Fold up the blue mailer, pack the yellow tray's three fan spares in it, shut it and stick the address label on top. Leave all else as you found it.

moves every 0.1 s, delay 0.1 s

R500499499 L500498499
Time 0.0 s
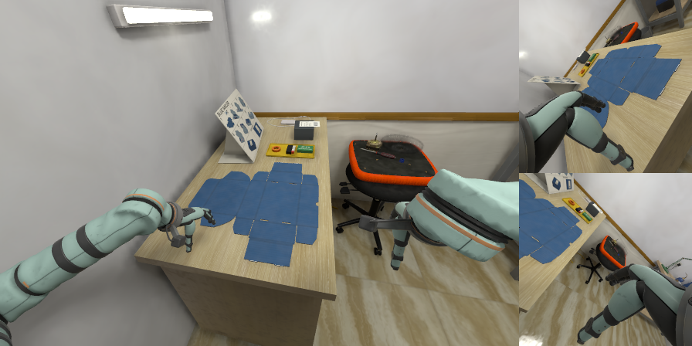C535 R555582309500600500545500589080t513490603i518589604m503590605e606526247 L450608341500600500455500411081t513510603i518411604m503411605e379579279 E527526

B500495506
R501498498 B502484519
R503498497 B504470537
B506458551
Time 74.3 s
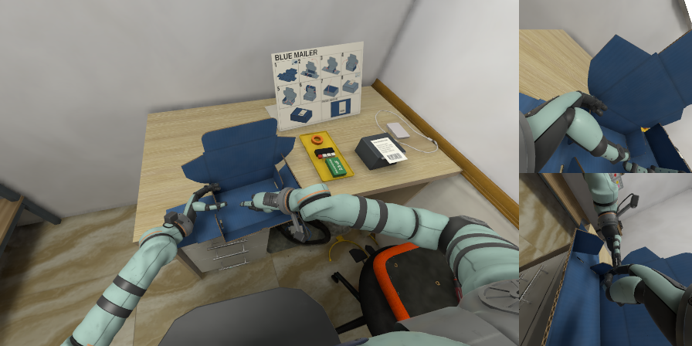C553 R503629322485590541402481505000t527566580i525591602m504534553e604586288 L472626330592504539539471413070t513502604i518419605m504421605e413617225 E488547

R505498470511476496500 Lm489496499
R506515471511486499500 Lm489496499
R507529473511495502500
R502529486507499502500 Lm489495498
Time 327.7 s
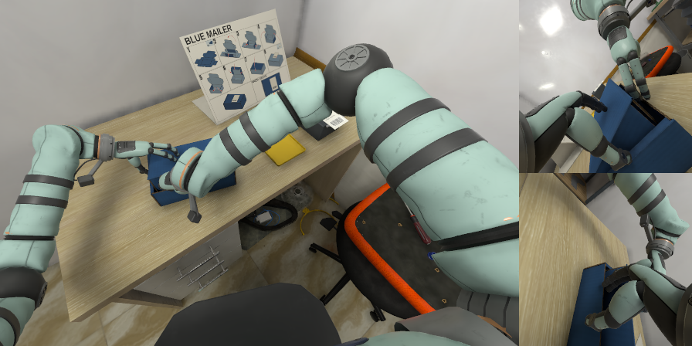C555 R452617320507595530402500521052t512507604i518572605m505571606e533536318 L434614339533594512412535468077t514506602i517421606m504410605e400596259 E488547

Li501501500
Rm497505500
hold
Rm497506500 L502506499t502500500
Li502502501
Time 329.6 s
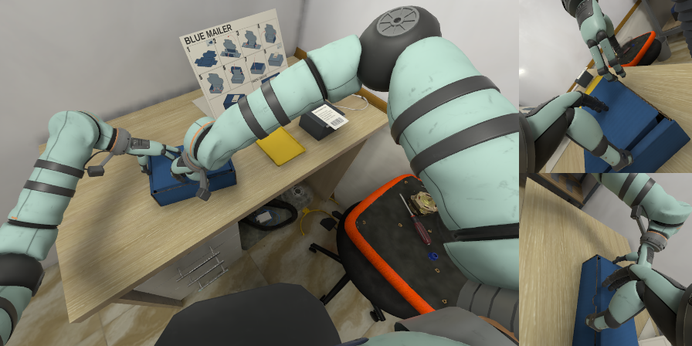C555 R465606326511599505405509531053t513507604i518572605m502574605e547523319 L436617339507600503406508467078t515507602i520422607m504410605e399591263 E488547

R546479539485505506500 L503504500497500509500i498499499
R551483539489504509500 L502503500497500507500i498498499
R556487538493503513500 L502503500498500505500i499495499
R560491537495502516500 Lt498502502i500492499
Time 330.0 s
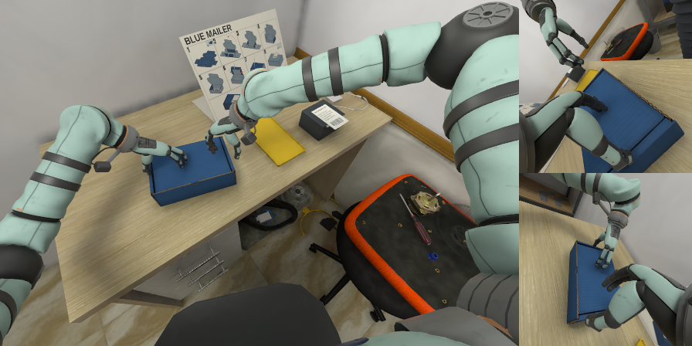C555 R486598343496599487407501536052t513507604i518572605m503573605e574528318 L436617339498600500406498467079t516507602i517419606m504411604e399589265 E488547

R562495536498501518500 Lt497504501i500492499m499499501
R564498534501501521500 Li500495499
R566501532504501522500
R567503529506502522500e539556467
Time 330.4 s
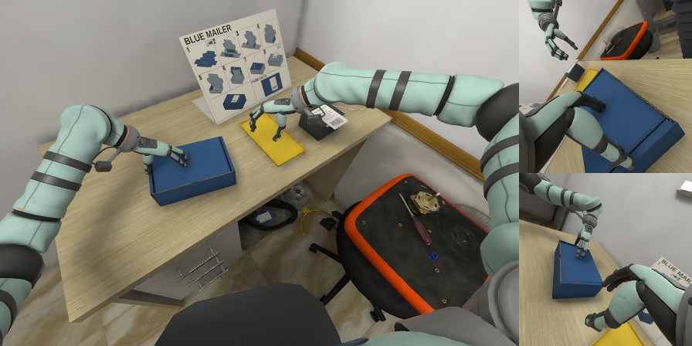C555 R512597358466593488411473538052t513507604i518572605m503573605e599547307 L436617339498600500406498467081t513510603i518411604m504412605e399589265 E488547

R567505527507504522500e527562466 Lm499498501
R568507524508507522500e515562467
R567508521509509520500e505557469 Lm499497501
R565510517510512517500e497551473
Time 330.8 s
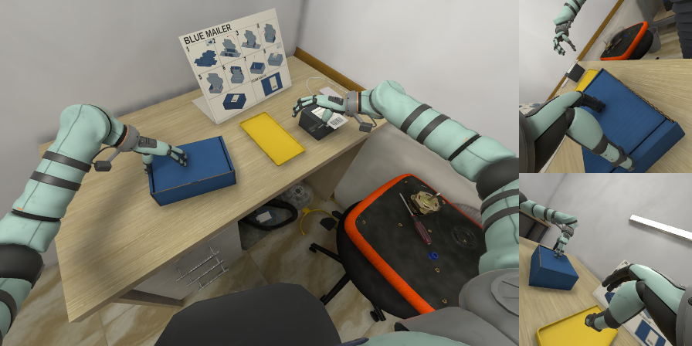C555 R541598370438578504429442540052t513507604i518572605m503573605e607572293 L436617339498600500406498467081t513510603i518411604m504412605e399589265 E488547

R563511514511515515500e493547474
R561510511512519511500e490543474 Lm499496501
R558510508513523507500e488541472
R553509505514526504500e490534470 Lm499495501
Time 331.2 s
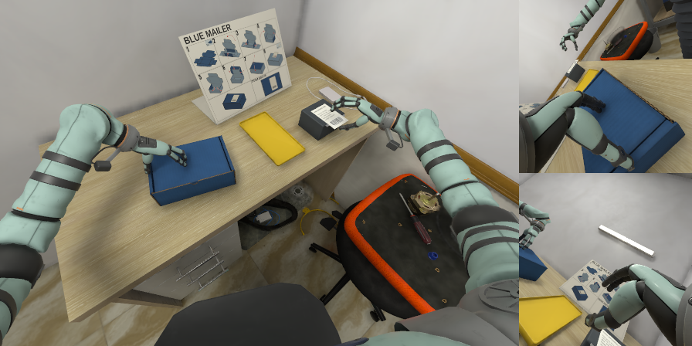C555 R568601376431563536452423543052t513507604i518572605m503573605e604590281 L436617339498600500406498467081t513510603i518411604m504412606e399589265 E488547

R545507502513527500500e494528468
R534504500510524498500e495521473 Lm498494500
R518503499506515498500
R506502500502506499500
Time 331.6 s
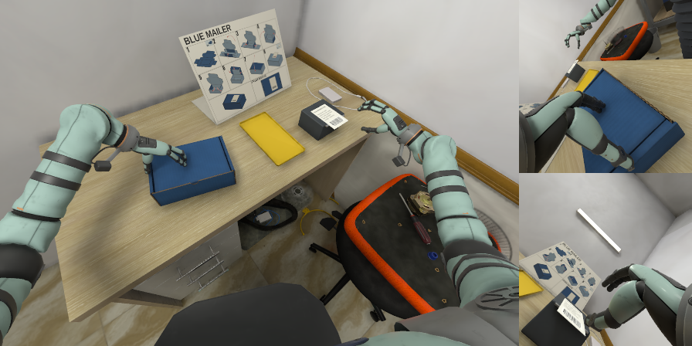C555 R584603378448556565466417544052t513507604i518572605m503573605e603599270 L436617339498600500406498467081t513511603i518411604m503412606e399589266 E488547

Lm499494499
Lm499494499
hold
Lm498493500
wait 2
R499499500 Lm498493499
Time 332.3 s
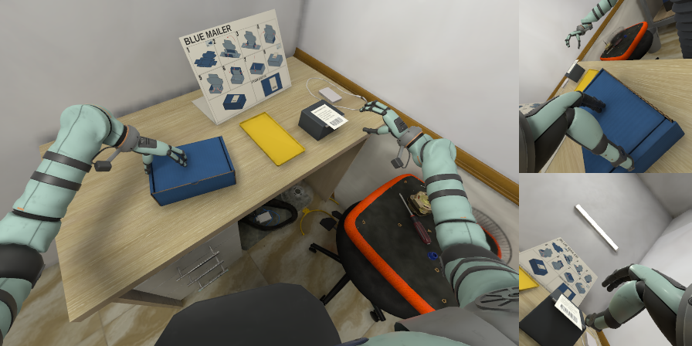C555 R584603378449556566466417544052t513507604i518572605m503573605e602599270 L436617339498600500406498467081t513510603i518411604m503411606e399589266 E488547

R498500500
Lm499494499
hold
R500498499 Lm499497500
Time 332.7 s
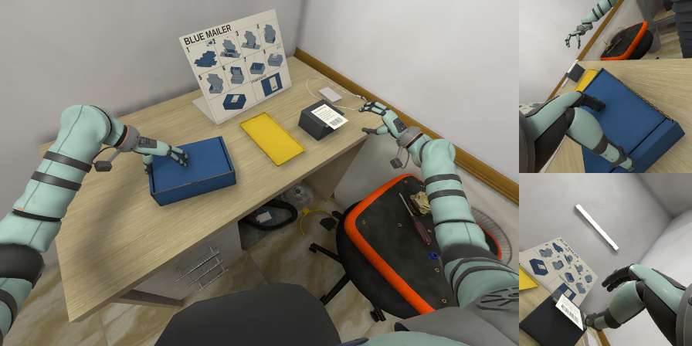C555 R584604378449556565466417544052t513507604i518572605m503573605e602599270 L436617339498600500406498467081t513511603i518411604m503406604e399589265 E488547

R500499499t500502500i500499500m500498500 L500503499t500494502i500502501m500502501
R497508502t500505500i500496500m500495500 L500499499t500488501i500507501m501511501
R494519505m500495500 L500493499t500484501i500512501m501517501
R493524507t500505500i500495500m500495500 L499485499499500502500i500512500
R492524506501501499500t500504500i500495500m500495500 L499478499t499490500i500511500m500511500
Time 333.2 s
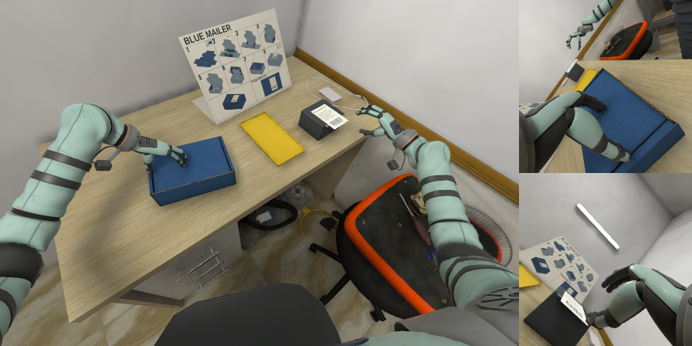C555 R582609379449556565466417544045t513511604i518568605m504568605e598601272 L436616339496600499406496467065t513498605i518421606m503418605e398587266 E488547

R490517508t500504500i500495500m500495500 L498478507502499500500t499489500i500511500m500512500
R489508511t500504500i500495500m500495500 L494481518505497500500t500488500i500511500m500512500
R489503512t500504500i500495500m500495500 L493483524507497500500t500496500i500510500m500512500
R490501512t500504500i500494500m500495500 L494484525508497499500t500497500i500505500m500505500
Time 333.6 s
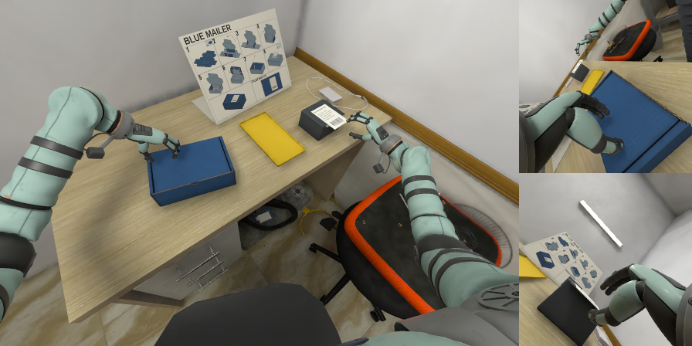C555 R578616384450556566466417544034t513515604i518562606m504562605e592602277 L434607345495600504407497464039t513485605i518435606m503432605e398583270 E488547

R492501510t500504500i500494500m500495500 L496489516t500498500i500503500m500505500
R493501507500500500500t500504500i500494500m500495500 L498495504502499500500t500494499i500505499m500502500
R493499506t500504500i500494500m500495500 L499497499t500500499i500501500m500501500
R495499505t500504500i500494500m500495500 Lt500499500m500501500
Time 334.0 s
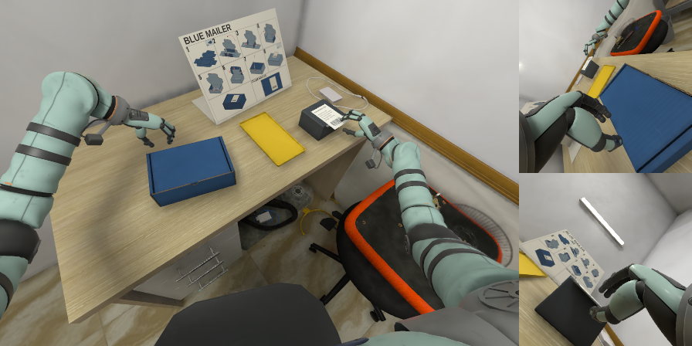C555 R575618388450556566466417544023t513520604i518555606m504556605e589601281 L433604350496599509408500462030t513482604i518441605m503438605e399581272 E488547

R496499504t500504500i500494500m500495500
R497499502t500505500i500494500m500495500
R498499501t500505500i500494500m500495500 Lm500501500
Rt500505500i500493500m500495500
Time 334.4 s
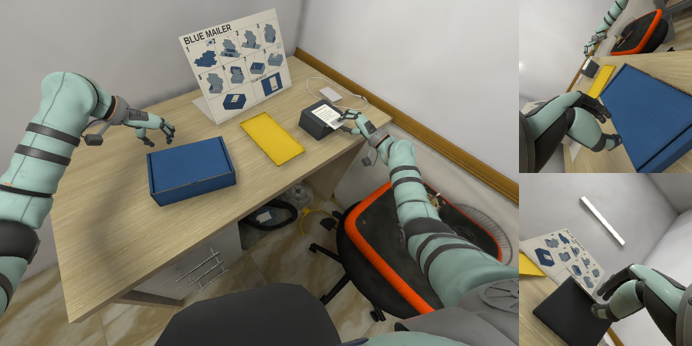C555 R574618390450556566466417544012t513525605i518548606m504550605e588600283 L433604350496599509408500462031t513482605i518439606m503438605e399581272 E488547

R499498499t500505500m500495500
R499498499t500505500i500496499m500495500
Rt500505500m500495500
Rt500506500
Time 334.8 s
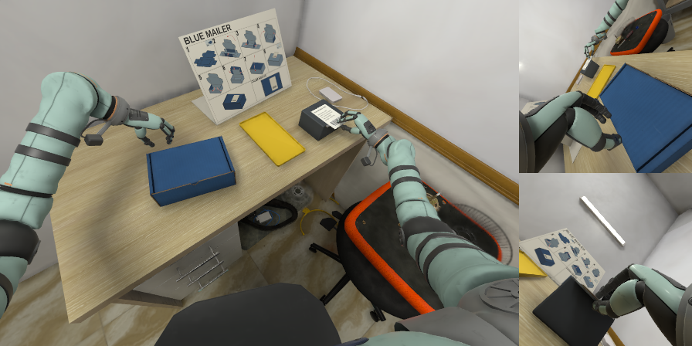C555 R573618390450556566466417544002t513529605i518544606m504544606e588600284 L433604350496599509408500462030t513482605i518439606m503439605e399581272 E488547

Rt500504499i500496499m500499499
Rt501512495i499491496m500496497
Rt502519492i498486494m500494496
Rt502520491i498485493m500493496
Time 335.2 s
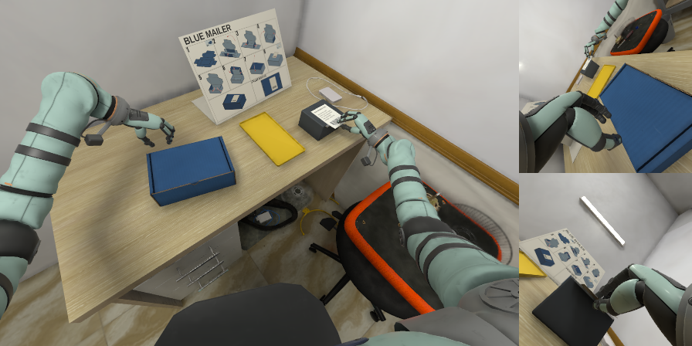C555 R573618391450556566466417544000t513531604i518542605m503544605e588600284 L433604350496599509408500462030t513482605i518439606m503439605e399581272 E488547

R499499499t502518492m501493496 L500499499
R498496500
R497490502
R496486503
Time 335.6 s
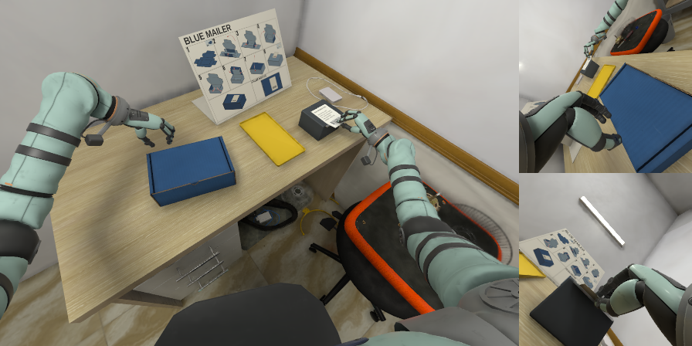C555 R573616391450555566466417544000t513533604i519541605m504542604e588600284 L433604351496599509408500462030t513482605i518439606m503439605e399581272 E488547

R495485505
R494482506
R493480506
R492479508
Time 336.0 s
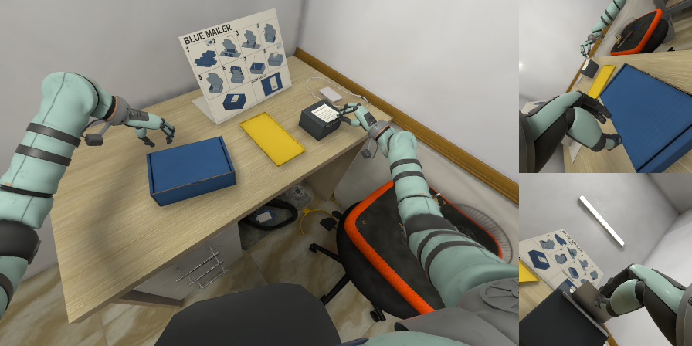C555 R571610394450556566466417544000t513534603i519541605m504542605e589598285 L433604350496599509408500462030t513482605i518439606m503439605e399581272 E488547

R492478509e503490510
R491475510
R490473510
R490470511
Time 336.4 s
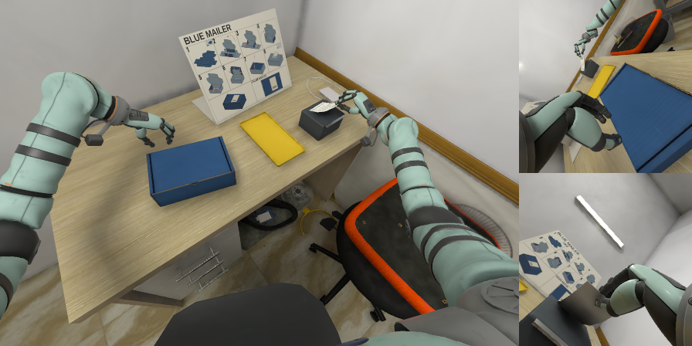C555 R567601398450556566466417544000t513534603i519541605m504543605e591594289 L433604350496599509408500462030t513482605i518439606m503439605e399581272 E488547

R489468511t503515494i497486493
R481476497497495495500
R470488480492490490500
R463494470490488487500
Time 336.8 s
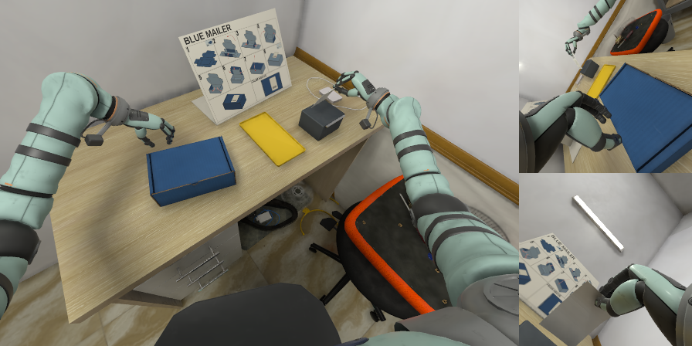C555 R560590399450561561459421545000t513534603i518541605m504543605e596588290 L433604350496599509408500462030t513482605i518439606m503439605e400581271 E488547

R459496466489487486500
R456496466489488486500e520473504
R452496466490489486500e515470509
R449495466492491487500e507473512
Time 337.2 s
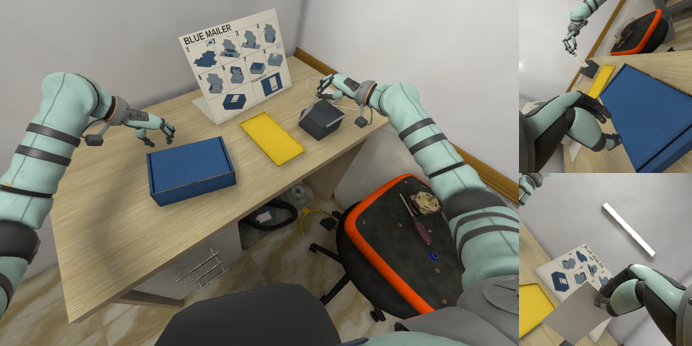C555 R542590385456579542437439548000t513534603i518541605m504543605e605577291 L433604350496599509408500462030t513482605i518439606m503439605e399581272 E488547

R446493467495494489500e498478515
R444492469497498491500e490487516
R442493470500501494500e481501517
R440494471503505497500e470519514
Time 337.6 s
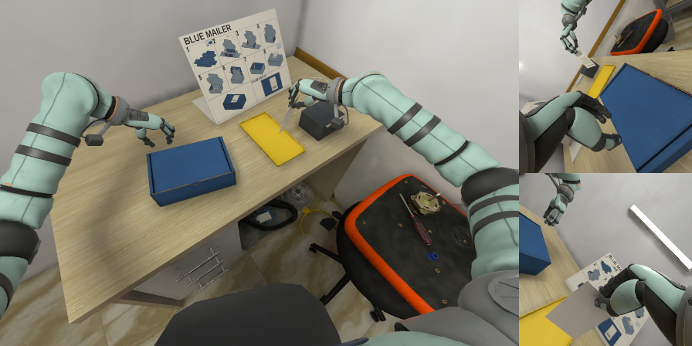C555 R519588372467588535425453547000t513534603i518541605m504543605e602572297 L433604350496599509408500462030t513482605i518439606m503439605e399581272 E488547

R440494474506509501500e458535510
R440495476509512505500e447548502
R441499476511515508500
R444501476512516511500
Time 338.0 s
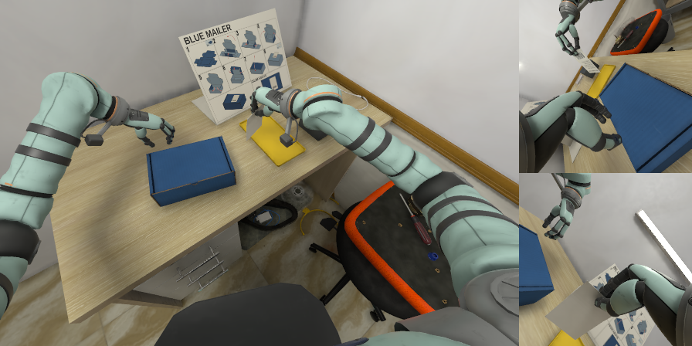C555 R492586361470582548434446552000t513534603i518541605m504543605e580592298 L433604350496599509408500462030t513482605i518439606m503439605e399581272 E488547

R446504476512516513500
R449507475511515514500e437537464
R452510475510513514500e451520472
R457511476509511513500e462510480
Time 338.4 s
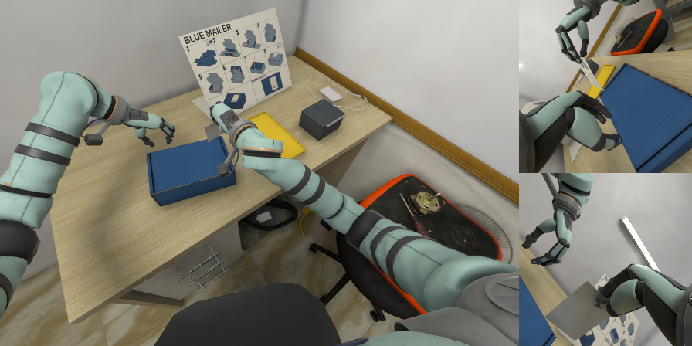C555 R469588352469567567460427555000t513534603i518541605m504543605e553608284 L433604350496599509408500462030t513482605i518439606m503439605e400581272 E488547

R464511478507509512500e467508480
R477507484505505508500
R489502491503502504500
hold
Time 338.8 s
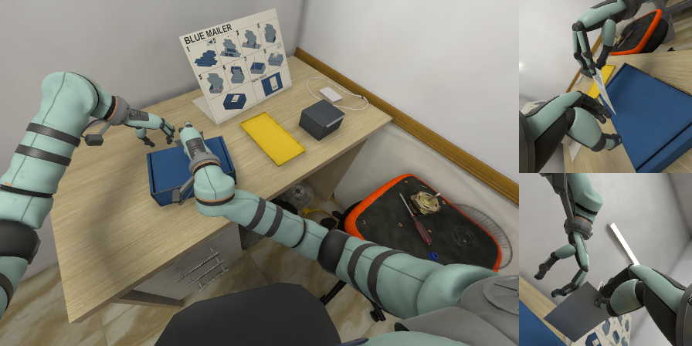C555 R456592344468556576477417551000t513534603i518541605m504543605e543610278 L433604350496599509408500462030t513482605i518439606m503439605e400581272 E488547

hold
R502499500
hold
hold
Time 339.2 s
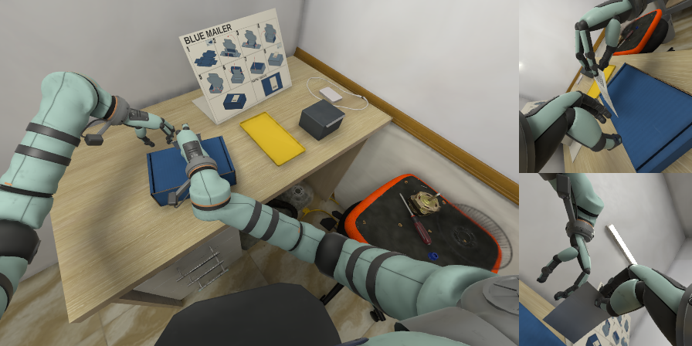C555 R455592344467556576478417551000t513534603i518541605m504543605e543610277 L433604350496599509408500462030t513482605i518439606m503439605e400581272 E488547

R503498499
hold
Rt504515494i498485493m500493496
hold
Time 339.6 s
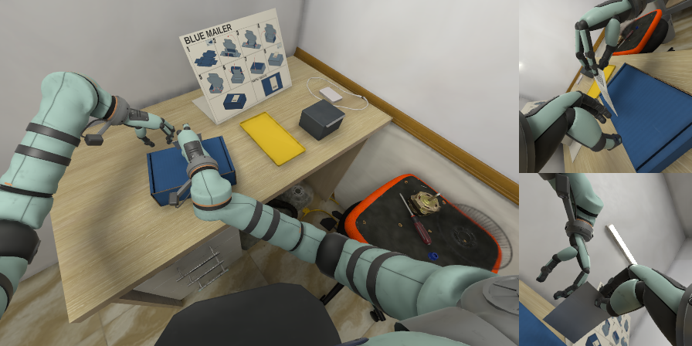C555 R455592344467556576478417551000t513534603i518541605m504543605e543611277 L433604350496599509408500462030t513482605i518439606m503439605e400581272 E488547

hold
R501506499 L507502504
R500513499 L514505510
R501515500 L518506511
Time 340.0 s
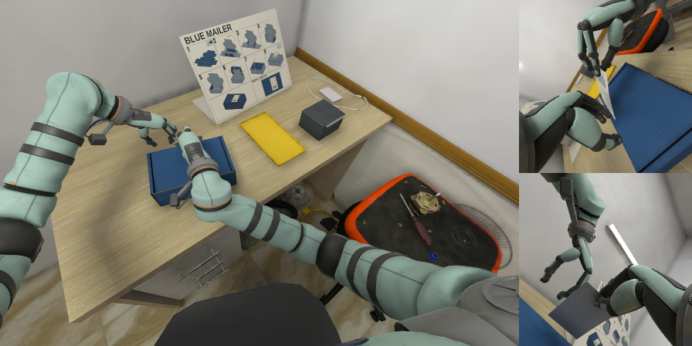C555 R455596344468556577478417551000t513534604i517541605m504542604e544611277 L436605353496599509408500462030t513482605i518439606m503439605e403581274 E488547

R501515499 L518507510e518503510
R502514496 L518507508
R503513493 L518508506501500500500
R504512491 L518509505
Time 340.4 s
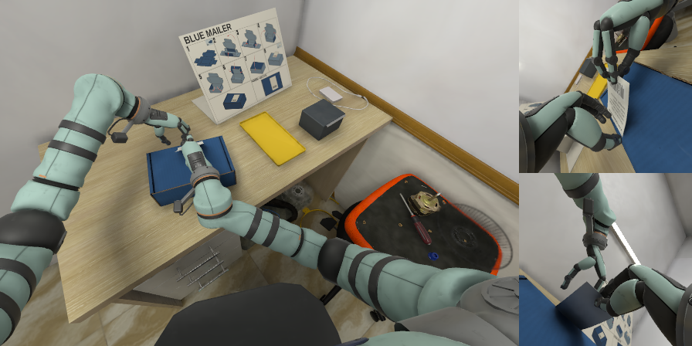C555 R456602343467556576478417551000t513534604i517541605m504542604e545613274 L444609357496599509408500462030t513482605i518439606m503439605e409582277 E488547

R504513490 L517509504
R504513491 L513511503
R504513491e506502496 L508512501
R503514491 L505511499
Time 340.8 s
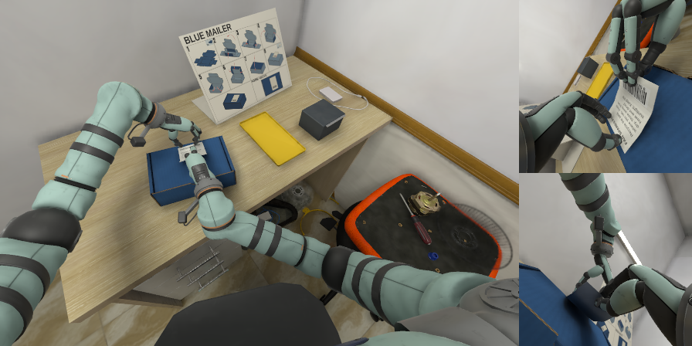C555 R457609339467556576478417551000t513534604i517541605m504542604e547614271 L449615359496599510407500462030t513482605i518439606m503439605e413584278 E488547

R503513493 L503509498
R502507495 L501505497
R501502498
hold
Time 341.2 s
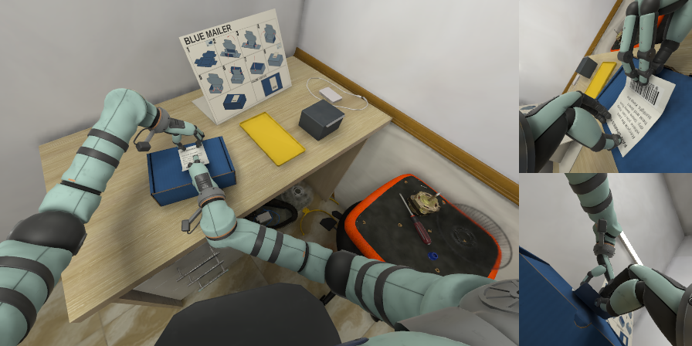C555 R458613337467555577478417551000t513533604i517541605m504542604e548615270 L450617359497599510408501462030t512482605i517440605m503439605e414585278 E488547

Li501498500
Lt501501500
Li502498500
R500498500
R500497500
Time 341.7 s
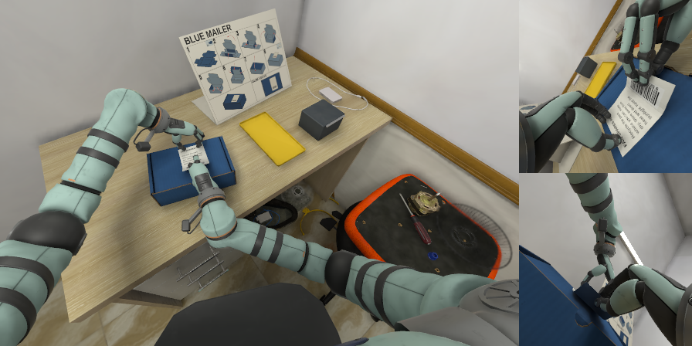C555 R458613337467556576478417551000t513533604i517541605m504542604e548615270 L450617359496599510408501462030t512482604i518439605m503439605e414585278 E488547

Li501498501
Ri499486493m500495498
Lt502501500
hold
R500499499t502508497i499493497m500497498
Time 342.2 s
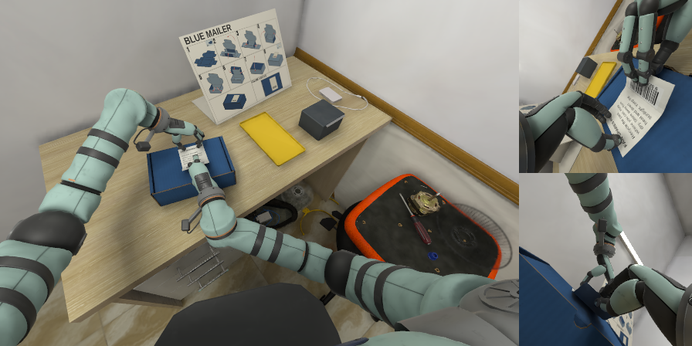C555 R458613338467556576478417551000t513533604i518541605m504542605e548615270 L450617359497599510408501462031t513482604i518439605m503439605e414585278 E488547

Rt499500500i499500500m500500499
Rt500499500i500501500m500501500 Li500498501
Rt500498500i500501500m500502500
Rt501498500i500502500m500503500
